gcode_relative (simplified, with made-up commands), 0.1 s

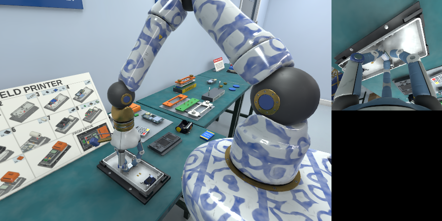R 435 4 30, 1 0 -100, 25 -97 1, 21, tips 0 -20 147, 15 9 147, -17 10 148. Base. Camera 149 385 469, 33 -83 -45, -93 -38 2

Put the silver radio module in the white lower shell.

G91 G1 X0.0 Y0.0 Z0.0 A0.0 B0.0 C0.0 S4.2
M100 (thumb) 0.0 2.2 -0.4
M100 (index) -2.5 -1.6 -1.1
M100 (middle) 2.8 -1.4 -0.9
